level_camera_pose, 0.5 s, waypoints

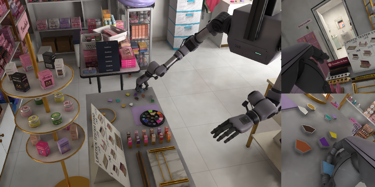R 9 1103 1574, 0 100 0, -96 0 -29, 12, tips 15 26 109, 22 63 110, 5 43 74, -11 40 66, -27 37 59. L 367 790 790, -55 84 -4, 73 49 47, 96, tips 15 12 123, 26 -105 124, 5 -106 125, -16 -106 122, -40 -102 103. Base. Camera 1102, 0 58 81, 100 0 0
R502776643500600500404500471012t500500500i500500500m500500500r500500500l500500500 L592697447445584496573549547096t500500500i500500500m500500500r500500500l500500500 B500500500

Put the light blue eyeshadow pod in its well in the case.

R502766637500600500404500473000t500506497i499493497m500500495r500500494l500500495
